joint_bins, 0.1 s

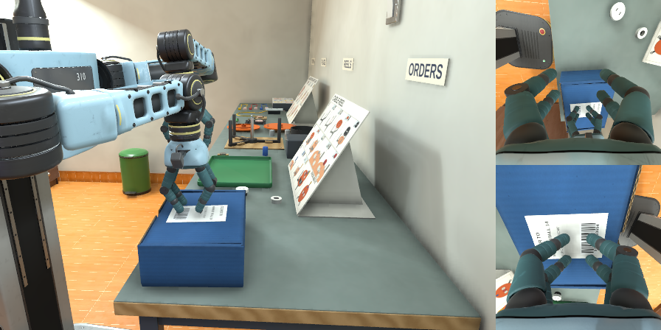R joints 85 35 -85 113 85 -93 -111, 414 -79 98, 3 1 -100, -99 -15 -4, 22, tips 19 -19 131, 19 19 131, -19 19 131, -19 -19 131. L joints 96 37 -78 124 -84 100 96, 363 84 184, 11 1 -99, 98 15 11, 60, tips 19 38 131, 19 -38 131, -19 -38 131, -19 38 131. Torso joints 610. Base. Camera 636 -707 379, -16 94 -29, 99 17 1

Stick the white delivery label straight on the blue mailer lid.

127 128 128 128 127 129 128 50 128 128 128 128 128 128 128 128 128 128 128 128 128 128 128 128 128 128 128 137 128 128 128 128 128 128 128 128 128 128 128 128 128 128 128 128
